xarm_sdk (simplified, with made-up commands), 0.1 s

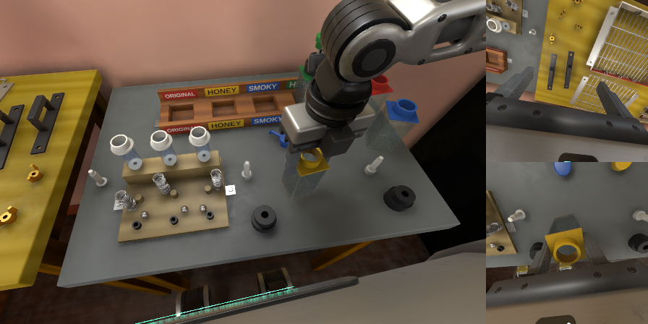R 298 -166 891, 0 0 -100, 8 -100 0, 52. L 412 372 1106, 0 0 -100, 0 100 0, 110. Base. Head -11 56. Camera 110 -14 1210, 55 -11 -83, -20 -98 0
right.set_servo_cartesian([298.2, -166.0, 890.6, 180.0, -0.1, 4.9])
right.set_gripper_position(404)
left.set_servo_cartesian([412.2, 372.2, 1106.3, 180.0, 0.0, -179.9])
left.set_gripper_position(850)
base.move(0.0, 0.0, 0.0)
head.move(-11.4, 56.1)

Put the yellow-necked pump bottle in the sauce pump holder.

right.set_servo_cartesian([303.9, -163.0, 912.6, 180.0, -0.1, 4.9])
right.set_gripper_position(373)
base.move(-0.3, 0.0, 0.0)
